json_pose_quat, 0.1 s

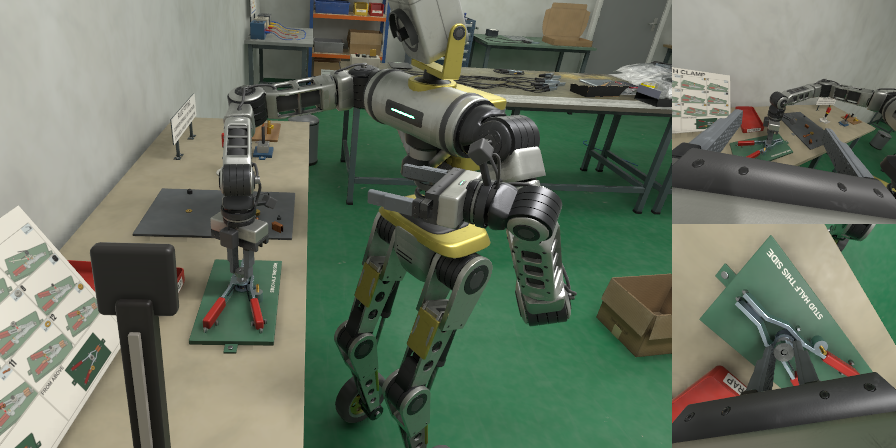R 470 -53 55, 0 -1 -100, -50 86 0, 26. L 332 241 346, 41 -91 -7, -91 -41 2, 110. Base. Camera 802 755 648, -51 -72 -48, -83 55 6
{"right": {"position": [0.470, -0.053, 0.055], "rotation": [0.003, 0.261, -0.965, 0.003], "gripper": 0.026}, "left": {"position": [0.332, 0.241, 0.346], "rotation": [0.377, 0.619, -0.390, 0.568], "gripper": 0.110}, "base": [0.000, 0.000, 0.000]}

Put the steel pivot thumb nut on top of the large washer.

{"right": {"position": [0.470, -0.053, 0.049], "gripper": 0.000}}
